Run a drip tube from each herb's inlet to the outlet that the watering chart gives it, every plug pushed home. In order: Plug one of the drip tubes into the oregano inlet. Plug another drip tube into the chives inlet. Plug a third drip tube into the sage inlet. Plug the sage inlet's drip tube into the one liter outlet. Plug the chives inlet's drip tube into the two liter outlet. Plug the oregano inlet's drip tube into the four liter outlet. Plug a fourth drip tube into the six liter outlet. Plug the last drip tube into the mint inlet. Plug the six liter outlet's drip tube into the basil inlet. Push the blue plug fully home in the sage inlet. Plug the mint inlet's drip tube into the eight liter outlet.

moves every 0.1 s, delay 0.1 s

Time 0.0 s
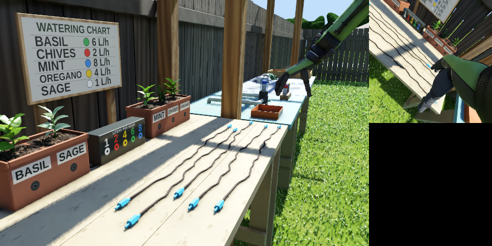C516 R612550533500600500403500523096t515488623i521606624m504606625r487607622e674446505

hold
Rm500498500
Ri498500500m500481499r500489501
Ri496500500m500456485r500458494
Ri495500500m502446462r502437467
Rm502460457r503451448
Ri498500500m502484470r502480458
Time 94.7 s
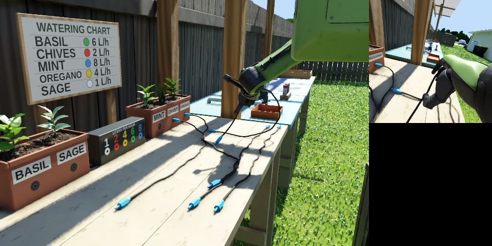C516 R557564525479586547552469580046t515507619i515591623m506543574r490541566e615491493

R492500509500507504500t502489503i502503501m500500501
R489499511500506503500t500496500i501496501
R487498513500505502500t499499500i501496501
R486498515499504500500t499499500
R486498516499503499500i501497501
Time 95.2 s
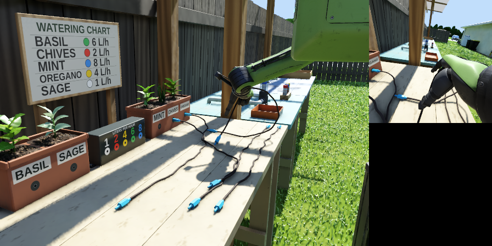C516 R553564530480585549561472574063t515492624i516597626m506543575r490541566e614502489

R486498516499501498500i500497501
R486498517498499498500
R485498517498498497500
R486499516498497497500i499500500m500501500
R487499515498497498500
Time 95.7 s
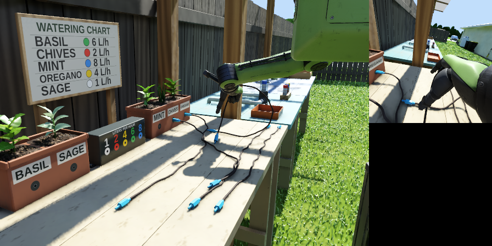C516 R544563539484588546561472574062t515491624i516593627m506543575r490541566e608511487

R488498514498497498500i499501499m500500499
R489498512498497498500i499502499
R491498510499497498500
R494499508499498499500
R496499505
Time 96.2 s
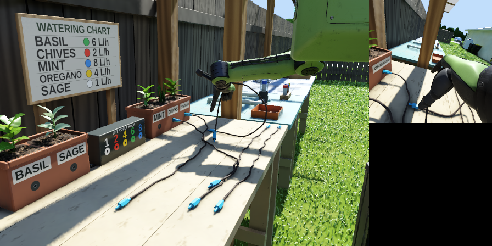C516 R539563546485590542556472578063t515491624i515595626m506544574r490541566e603514487

R498499502
hold
Ri500499500m500500501
R500500500
Ri500499500
Rt500507500i500494500
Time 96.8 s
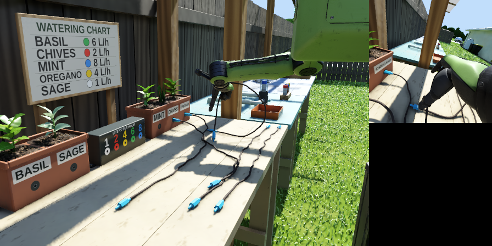C516 R538563547485590542555473579063t515491624i515595626m506544574r490541566e601515487

Rt500512500i500490493
Rt500512498i500492491
Rt500510493i501491483
Rt501511485i501491487
Rt501510485i501491492
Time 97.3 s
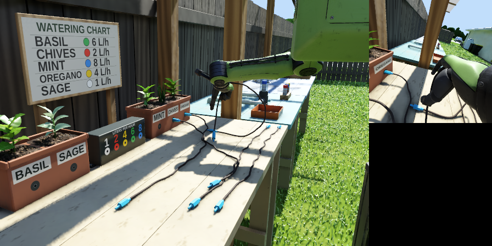C516 R538563547485590542555473579041t515506622i516581616m506544575r490541566e601515487

Rt501511489i501491498
Rt500511496i500495500
Rt501510499i500502500
Rt500502500i499504500
hold
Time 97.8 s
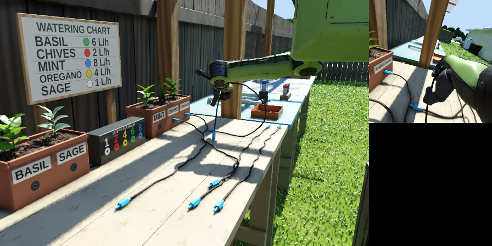C516 R538563547485590542555473579019t517524607i517571608m506544575r490541566e601515487

Rt500500499
Rt501503500
Rt500501499i500497499m500500499r500500499
Ri500499500r500499500
Rt500500499i500498499
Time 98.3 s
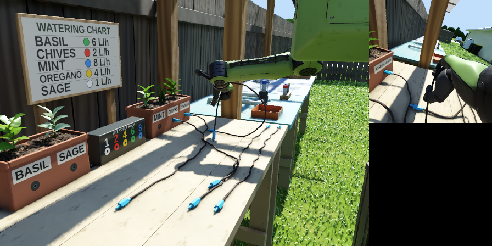C516 R538563547485590542555473579018t517525606i516573608m506544574r490541566e601515487

Rt501505499i501495499m500500498r500500498
Rt500499500i500501500m500500501r500501500
Rt500500501i500499500m500500501
Rt500504499i500495499m500500498r500500499
Rt500500501i500500501m500500501r500499500
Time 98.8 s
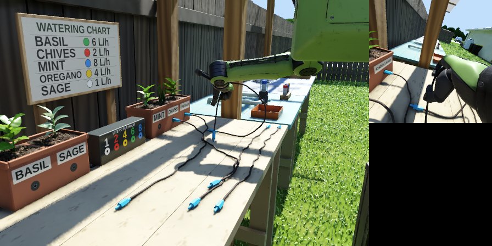C516 R538563547485590542555473579017t517526606i517571607m506544574r490541566e601515487

Rt500503499i500497499m500500499r500500499
Rt500498501i500501501m500500501r500500501
Rt500501499i500497499
Rt501505498i501493498m500500497r500500498
R500501500t500499501i500501501m500500501r500500501
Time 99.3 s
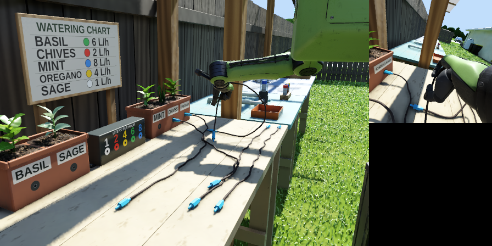C516 R538563547485590542555473579013t517528606i517568607m506544574r490540566e601515487

R500502500i500502502r500500501
R500504499499499500500i499503502
R500506499m500500501
R500508500498500501500m500500501
R500509500498500501500
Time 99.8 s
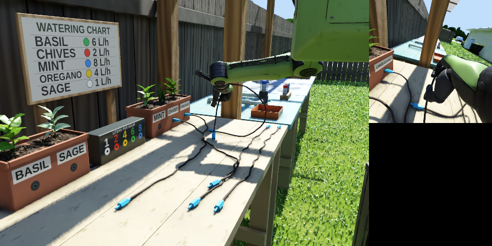C516 R538564547485590541555473579013t517527607i517568608m506543574r490540566e602515486

R500511500498500501500
R500513500498499501500
R500514499497499501500
R500515499497499502500
R500515500497500502500
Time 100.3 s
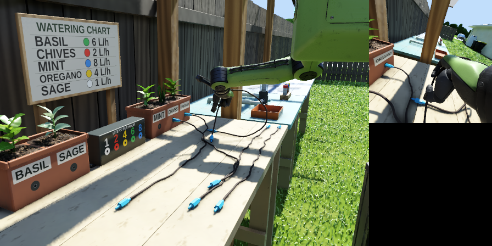C516 R538571547483591537555478581014t517527607i517568608m506543575r490540566e601518484

R500514500i500499500m500501500
R500513500498499501500i500499499
R500513499498499501500m500500499
R500511499498500501500
R500508500
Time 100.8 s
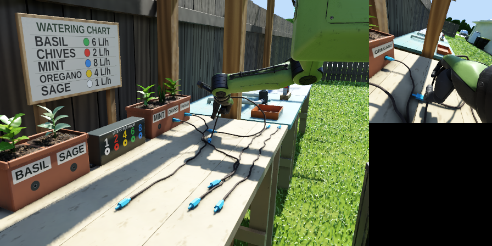C516 R538579546480592533554483582014t517527607i517567607m506544575r490540566e600522482

R500506500499500501500
R500504500
hold
hold
hold
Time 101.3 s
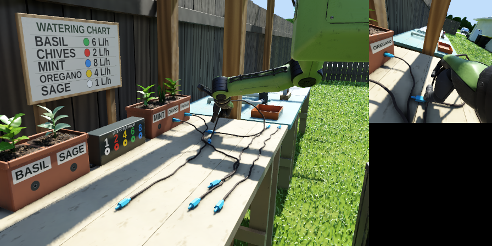C516 R538582546479593531555485582013t517527607i517567607m506544574r490540566e600523481

Ri500500501
hold
hold
hold
hold
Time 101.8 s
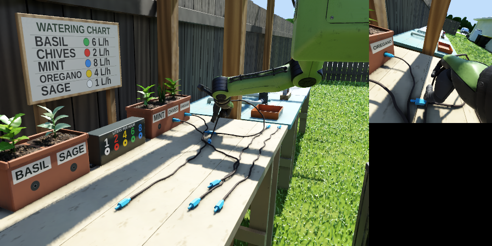C516 R538582546479593531555485582013t517527607i517567608m506544574r490540566e600523481

hold
Ri500499499
R499501499t500498499i500501499
R497505495499499501500m499500501
R494509491498497502500t500499500
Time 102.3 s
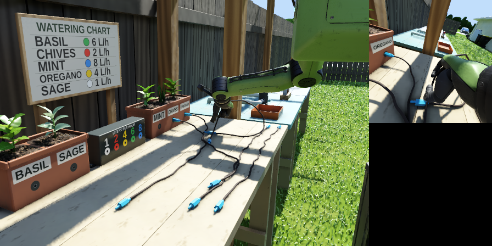C516 R537582546479593531555485582014t517526606i517567607m506544574r490540566e600523481

R492512488497496503500i500501500
R491514488497497504500
R492515489497497504500
R494513491497498503500i499501500
R496512494498498502500i499500500m501500500
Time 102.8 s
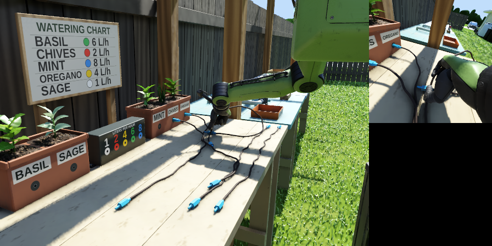C516 R533589540472593524550493586016t517526607i517569607m505543575r490540566e600527478

R497510496498499502500m501500499
hold
hold
R500500500
hold
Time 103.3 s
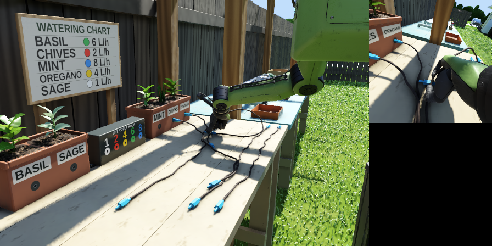C516 R532592539470593522550496587015t517526606i517569608m506543574r490540566e599529476

hold
hold
R494499504501494499500t499499500
R489499507501489499500
R488499508501492500500i500499500
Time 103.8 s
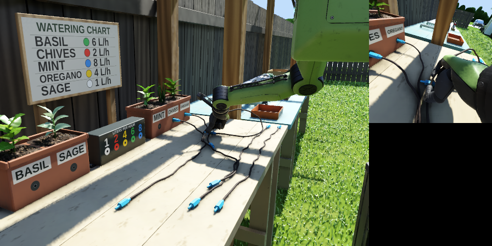C516 R530592540469593521545495589016t517525606i517569608m506543574r490540566e599529476

R491501506500497501500m500501501
R495504503
R499506500499500501500t501500500
R502507499
R504506498499500500500
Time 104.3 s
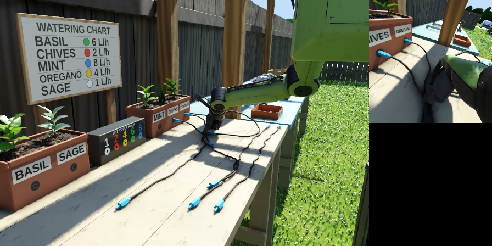C516 R527594542467593519540496591016t517526606i517568608m506544575r490540566e596530476

R507505498499501499500m500499500
R509505497m500499499
R511505497500500498500t497498502
R510505498500500498500t496498502
R509504499t495497502
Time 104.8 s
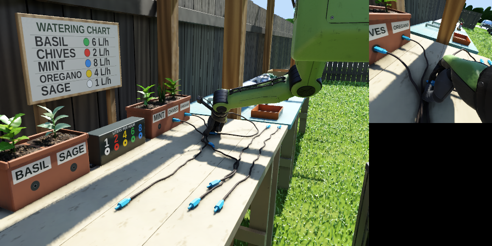C516 R529596540468593518540496591014t520527605i517568608m506543574r490540566e597530475

R508505499t494497502
Rt493496503
Rt492496503
Rt491495503m499500500
Rt490494503i499501501
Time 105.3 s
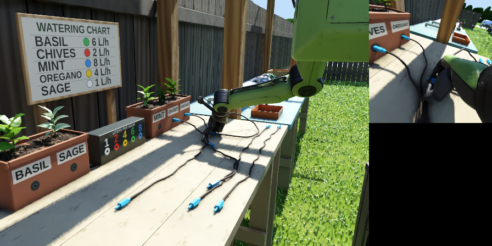C516 R530596539468593518541497591013t521528605i517568608m506543574r490540566e598530475

R507503501t489494503
R508496501501501498500t489493503
R509488501502501497500t488493503
R508476502504501496500t491493502
R505465502506501496500t499497500i500498499m501500501
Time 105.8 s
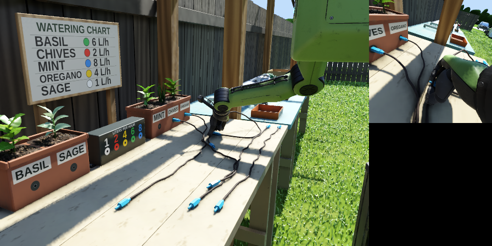C516 R532593539470593520542494591018t511523608i517569609m505543574r490540566e599529476

R506458502507502495500t506503498i501496498m501500499r500500499
R507454501508503494500t507508497i501493497m501500497r500500497
R508454501509503494500t505511496i501491496
R508457501508503494500t502500500i499503501m500500502r500500501
R507463501507503495500i499507503
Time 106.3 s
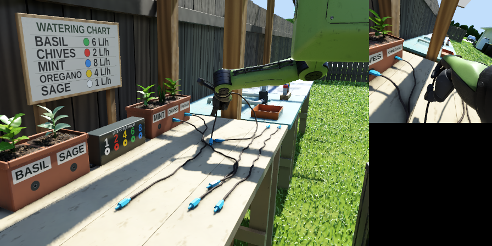C516 R535573540479592532544479587009t516528605i518562605m507543571r490540564e604518483

R506469501506503496500i498509503
R505476501505502497500i499505501m499501502
R505481501504501498500
R503489501503501499500
R501496500
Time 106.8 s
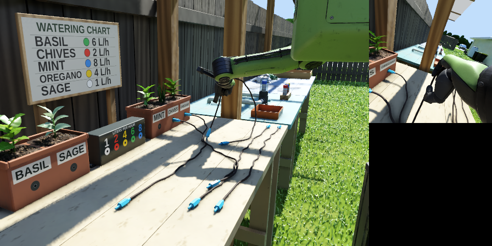C516 R539557541487589544546466582018t517525606i517571608m506544576r490540566e605509489

Ri500499500m500500499
hold
Ri500498499m501500499
hold
R501501500i500498499
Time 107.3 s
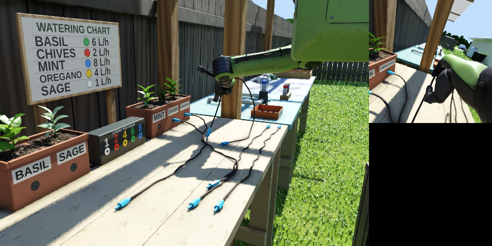C516 R539557541487589544546466582017t517525606i517570608m506544575r490540566e605509489

R501503499499499500500
R501506498i500499500
R501510497498498501500
R501513496498498502500m500499499
R502515493497497502500
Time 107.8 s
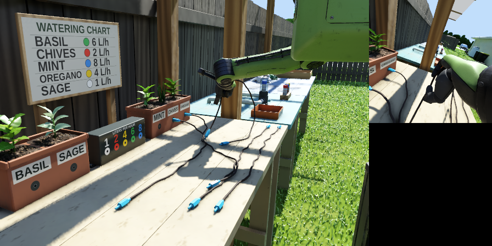C516 R539560541486590542545468583016t517525606i517568607m507544575r490540566e606509489

R503517491497496501500
R504517490497495501500m499500500
R505517489496494501500
R505518487496492500500
R504519487495489500500
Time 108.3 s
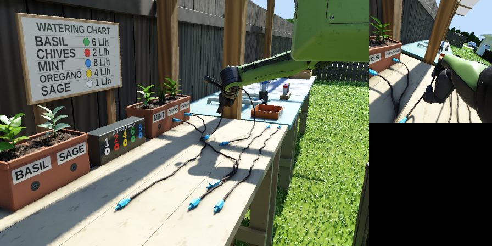C516 R541569535481591536538473589016t517525606i517569608m506543574r490540566e610509487

R504519487495486499500
R504518487495482497500m500501501
R504516488495479495500
R504513489495477493500
R504509490496477492500m501500500
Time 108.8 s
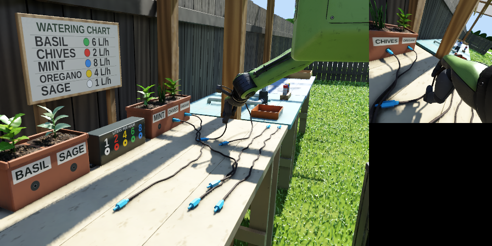C516 R543578529477595521507481598016t517525606i517569608m506544574r490540566e615500489

R503506492496482493500i500499500
R502504495498490496500
hold
hold
hold
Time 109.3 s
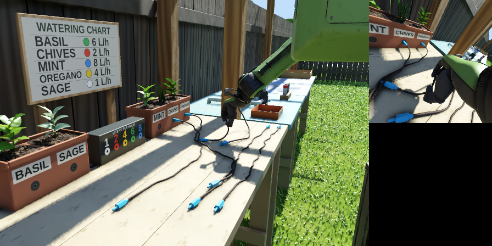C516 R544580526482598512485485598016t517525606i517568608m507544574r490540566e613489494

hold
hold
R501495500503507501500m499500500
R502490501505513501500
R503486500507516501500
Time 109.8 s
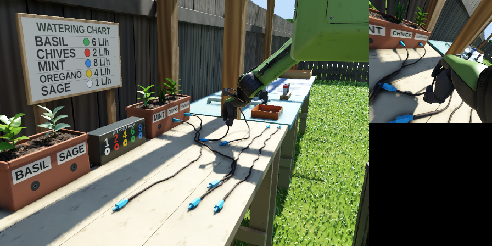C516 R545579526482597516491483598016t517525606i517568608m506544574r490540566e613490494

R504482501507516500500
R504478501508516499500i500501500
R503475502508515498500
R500473502508514499500
R498472502507512499500
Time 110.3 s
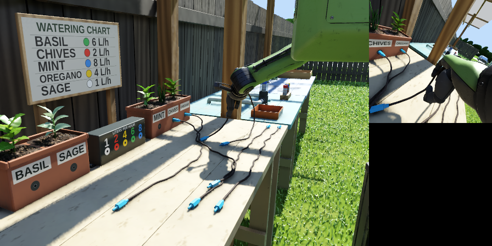C516 R547568527490594533518469593016t517525606i517569608m506544574r490540566e614498490

R494472502506510501500
R490473502505508502500m501500500
R486475503504506504500
R483478505503504505500
R479481505501502507500
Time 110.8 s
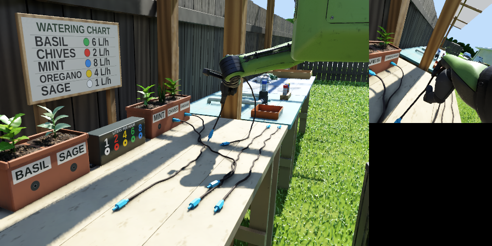C516 R542554529492590542534462586016t517525606i517569608m507544574r490540566e610503490

R475485504500499509500
R471489503499497510500i500499500
R468492502498496511500m499499500
R466497500496495512500
R466500499496493512500
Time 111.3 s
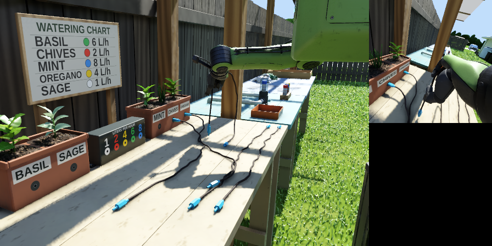C516 R526548531475588540537470588016t517525606i517568608m506543574r490540566e604509489

R469504498496492511500
R472508497496492509500
R479514497496493506500m500501500
R486518497496494504500i500501500
R495524499496496501500
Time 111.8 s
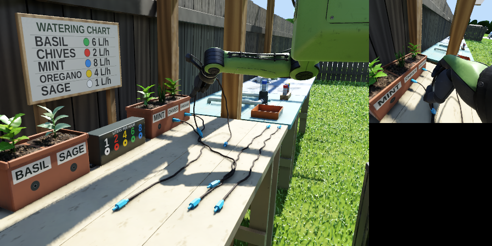C516 R511553529457586529529483594016t517525606i517568608m506543574r490540566e599518485

R502529500496497499500
R508530500497497497500
R511528500497498496500m501500500
R511524501498498496500
R510521500499497496500
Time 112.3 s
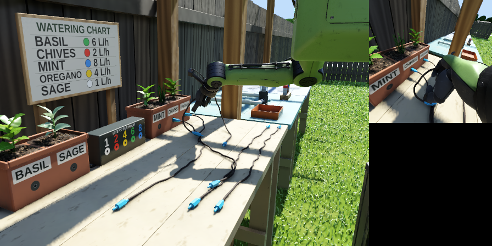C516 R514567529459589521524488596016t517525606i517569608m506544574r490540566e600523481

R510517500499497496500
R509515500499498496500
R509514500499498497500i499499500
R508512499499498497500m499500500
R505507500i500499500
